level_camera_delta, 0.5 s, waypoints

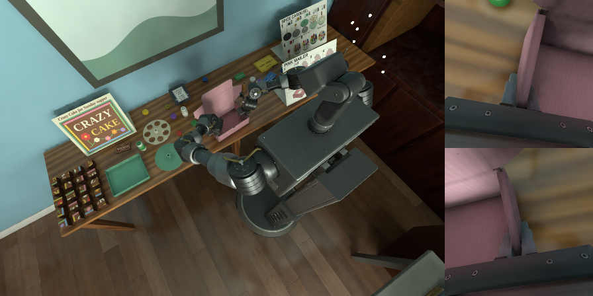R 57 1186 795, -23 92 32, 82 0 57, 9. L -139 1199 657, -22 93 30, 82 1 57, 9. Base. Camera 1219, -5 91 41, 100 6 0

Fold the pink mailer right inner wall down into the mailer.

R499517501500500500499 L498510500501500502498 B500500500
